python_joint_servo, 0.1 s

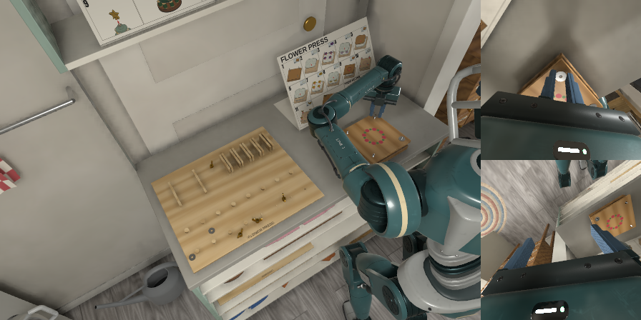R joints 156 51 -111 117 -41 102 -117, 286 -205 321, 0 0 -100, 0 100 0, 110. L joints 85 11 -79 77 -97 98 32, 500 5 74, 0 -1 -100, -55 -84 1, 20. Torso joints 341. Base. Camera -301 538 980, 62 0 -79, -15 -98 -12
right.servo_j([2.717, 0.891, -1.939, 2.034, -0.711, 1.775, -2.042])
right.gripper.move(0.110)
left.servo_j([1.481, 0.190, -1.385, 1.345, -1.691, 1.708, 0.561])
left.gripper.move(0.020)
torso.move(0.341)
base.move(0.000, 0.000, 0.000)

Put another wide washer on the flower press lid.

left.servo_j([1.476, 0.190, -1.388, 1.345, -1.694, 1.703, 0.561])
left.gripper.move(0.016)
